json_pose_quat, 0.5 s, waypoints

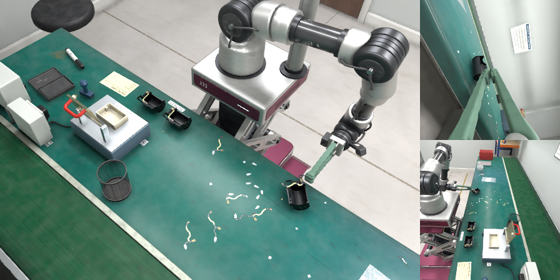R 210 395 54, 100 -1 -1, 1 -8 100, 0. Camera 883 546 982, -49 -38 -78, -64 77 2
{"arm": {"position": [0.210, 0.395, 0.054], "rotation": [0.479, 0.523, 0.480, 0.516], "gripper": 0.000}}

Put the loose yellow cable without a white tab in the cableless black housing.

{"arm": {"position": [0.209, 0.396, 0.051], "rotation": [0.477, 0.524, 0.481, 0.516]}}
